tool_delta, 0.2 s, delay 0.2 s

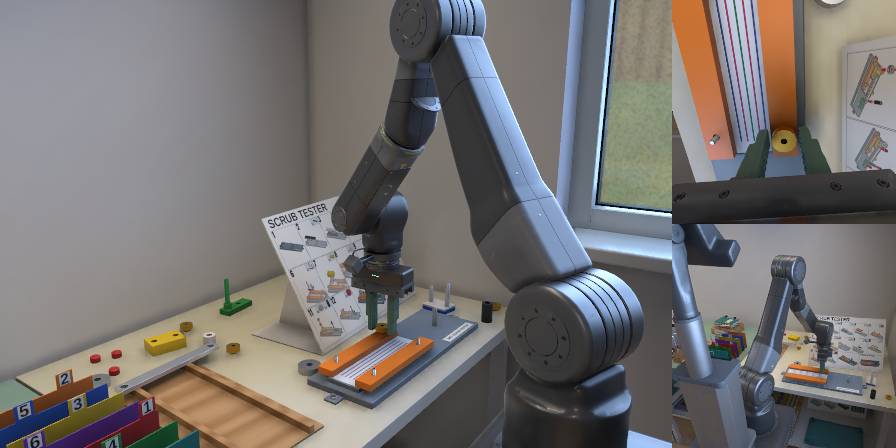R 83 458 1056, 1 100 0, -81 1 59, 32. Base. Camera 508, 0 24 97, 100 1 0

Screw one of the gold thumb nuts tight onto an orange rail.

R500500499500500397500 B500500500
